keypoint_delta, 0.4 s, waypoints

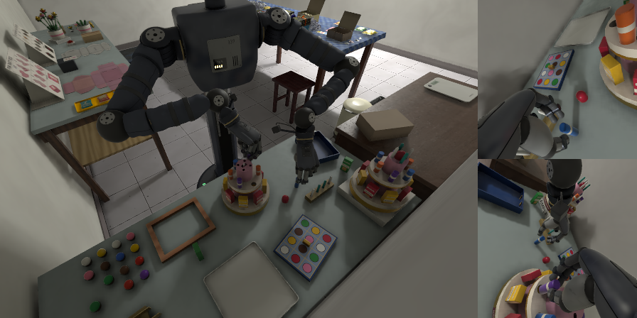R 8 563 552, -5 98 -18, 96 0 -29, 9, tips 15 35 125, 23 60 125, 6 58 126, -10 43 56, -22 41 51. L 197 671 533, 0 100 0, -4 0 100, 27, tips 15 -26 125, 24 -68 125, 6 -68 125, -10 -40 66, -21 -39 59. Base. Camera 740, -4 73 69, 100 5 0

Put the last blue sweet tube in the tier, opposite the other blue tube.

R498503494513502508495502513t500511497i499495499m500495498r500499500l501499501 L500516500501500485499500513t500492500i500506500m500508500r500500500l500500499 B500500500
